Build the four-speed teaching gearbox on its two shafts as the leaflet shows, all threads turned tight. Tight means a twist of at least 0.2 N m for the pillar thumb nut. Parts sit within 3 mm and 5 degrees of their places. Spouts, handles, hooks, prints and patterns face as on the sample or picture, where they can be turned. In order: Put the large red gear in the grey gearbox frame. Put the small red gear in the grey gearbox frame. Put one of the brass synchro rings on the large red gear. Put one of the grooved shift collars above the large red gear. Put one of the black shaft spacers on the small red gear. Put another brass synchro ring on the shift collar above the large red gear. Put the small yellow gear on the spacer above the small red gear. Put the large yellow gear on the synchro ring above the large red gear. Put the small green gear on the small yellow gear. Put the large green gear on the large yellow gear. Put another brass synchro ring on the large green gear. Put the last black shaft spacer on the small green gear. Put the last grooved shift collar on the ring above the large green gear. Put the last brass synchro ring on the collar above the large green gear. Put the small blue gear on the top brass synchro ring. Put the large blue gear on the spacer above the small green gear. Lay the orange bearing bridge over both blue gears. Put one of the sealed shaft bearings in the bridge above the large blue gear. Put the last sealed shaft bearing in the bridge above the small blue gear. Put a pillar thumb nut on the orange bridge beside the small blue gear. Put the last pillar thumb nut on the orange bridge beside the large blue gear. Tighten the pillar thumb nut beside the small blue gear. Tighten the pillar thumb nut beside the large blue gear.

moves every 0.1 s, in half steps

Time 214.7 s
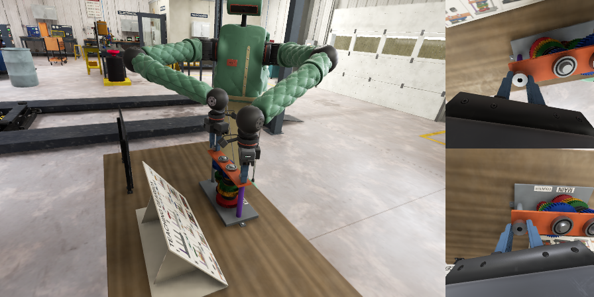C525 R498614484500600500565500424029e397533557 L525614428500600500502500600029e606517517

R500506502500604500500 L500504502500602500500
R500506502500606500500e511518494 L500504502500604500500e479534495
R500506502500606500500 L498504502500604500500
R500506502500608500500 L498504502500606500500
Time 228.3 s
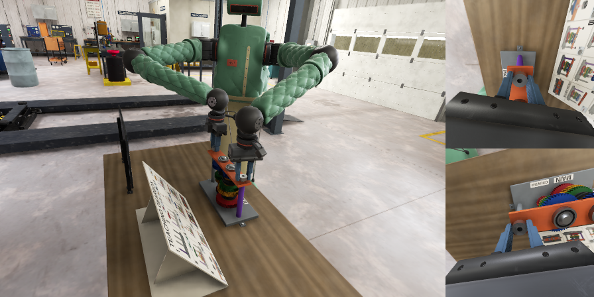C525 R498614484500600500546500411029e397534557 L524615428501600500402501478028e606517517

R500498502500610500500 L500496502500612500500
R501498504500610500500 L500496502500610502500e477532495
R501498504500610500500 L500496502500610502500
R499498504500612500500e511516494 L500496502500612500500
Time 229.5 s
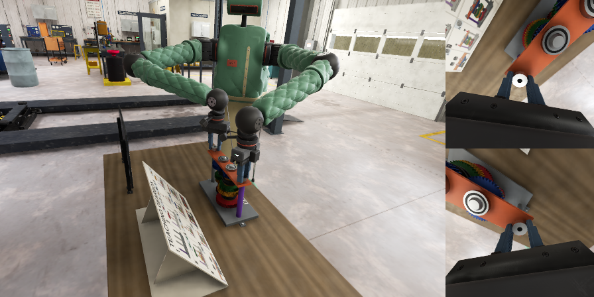C525 R498615484500600500411500545029e396539558 L524615428501600500568499573028e609523517

R501498504500610500500 L500496502502612502500
R501498504500610500500 L500496502502610500500
R503498504500612500500e513518494 L500496502500612500500
R501498504500608500512 L500496502500608500512
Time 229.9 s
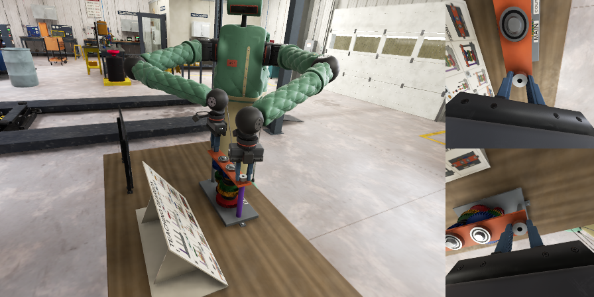C525 R498615484500600500471500596029e396542558 L524615428500600501600500502028e610526517

R503498504500592500500 L501496504500592500500
R501498504500564500500 L501496504500566500500e471516496
R501498504500514500500 L501498504500514500500
R500496502500462500500 L500496502500462500500
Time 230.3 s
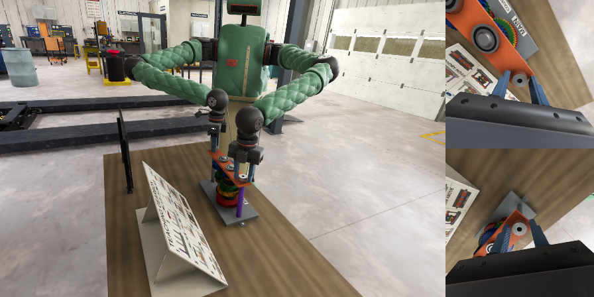C525 R498615485500600500517500599041e396543559 L524615428501600500590500456040e610526517

R502498502500424500500 L500498502500424500500
R502496502500402500500 L500496502500402500500
R500498502500392500500 L500496502498392500500
R500496502500390500500 L501496504498390498500
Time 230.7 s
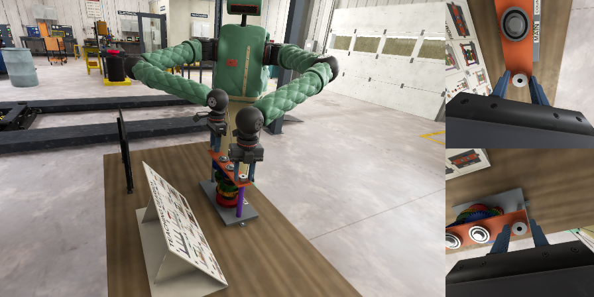C525 R498615485500600500450500587041e396541558 L524615428500600500597500523040e610525517

R500496502500392500500e513492490 L501496504500392500500e467506495
R500496502500392500500 L500496502500390500500
R500496502500392500500 L500494502500390500500
R500498502500388500500 L500494502500388500500
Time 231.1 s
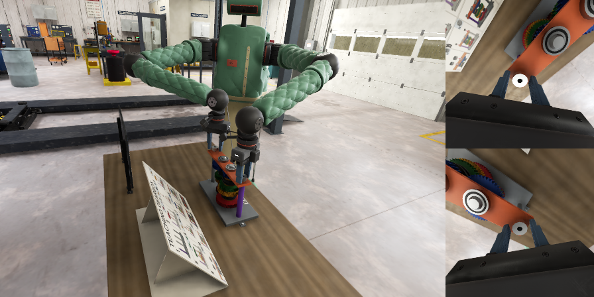C525 R498615485500600500403500525041e396538558 L524615428500600501551499586040e609523517

R500496502500388500500 L501496504500390498500
R500496502500392500500e511494492 L501496504500392498500
R500496502500392500500 L498496502498392500500
R500496502500390500500e513504492 L500496502498390500500e469506496
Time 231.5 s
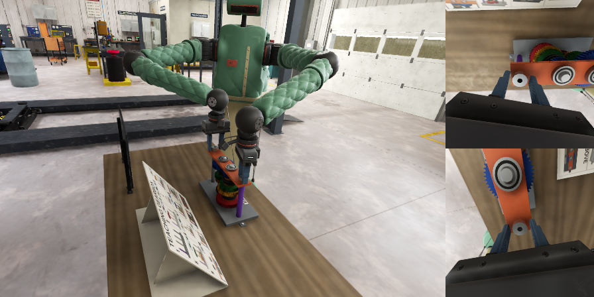C525 R498615484500600500415500447041e397536557 L524615428500600501473499596040e608522517

R501498504500390500500 L501496504500390500500
R499498504500392500500e511496492 L500494502500392500500
R498496502500390500500 L500496502500390498500
R500494500500390500500 L500496502500390498500
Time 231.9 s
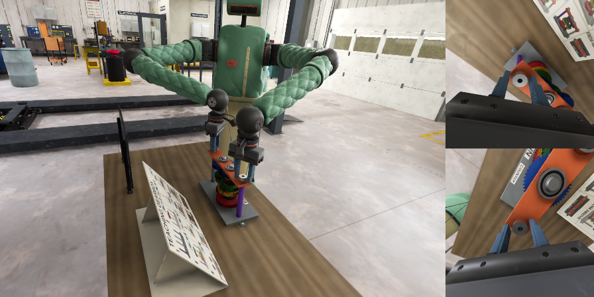C525 R498615485500600500479500402041e397534557 L524615428500600501412500547040e607519517

R502496502502388500500 L501496504500390500500
R501498504502390500500 L503498504498390500500e469506494
R501498504500392500500 L502496502498390498500
R500498502500392500500 L500494502500392498500
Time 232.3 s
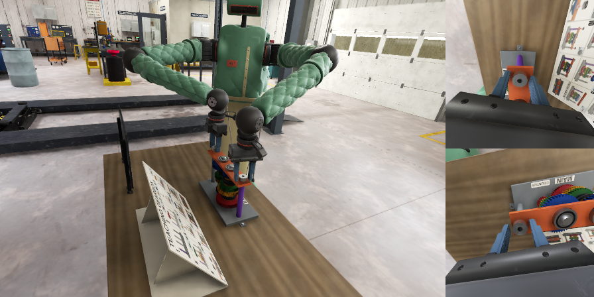C525 R498615485500600500557500418041e397533557 L524615428500600500405500468040e606515517

R500498502500392500500e513500492 L500496502500392500500
R500496502500390500500 L500498502500390500500
R500496502500390500500 L500496502500390500500
R500496502500388500500 L501496504500388498500
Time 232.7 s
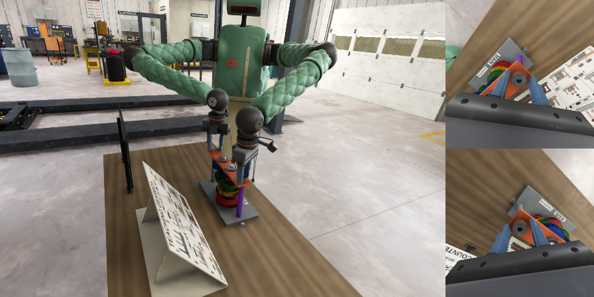C525 R498615485500600500599500484041e397531556 L524615428500600501457501410040e604513517

R500496502500390500500 L501494504500390498500e461504496
R500496502500394500482 L499496504500396500483
R500498502500408500500 L500496502498410500500
R500498502500434500500 L502496502500434500500
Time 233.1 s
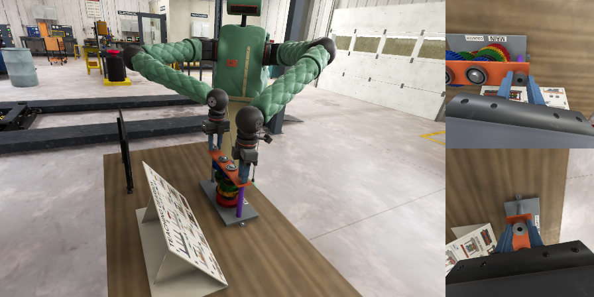C525 R498615485500600500583500555029e397530556 L524615428500600501529500404029e602509517

R500498502500462500500 L502496502500460500500
hold
R502498502500498500493 L500496502500498500493
L500496502500500500504
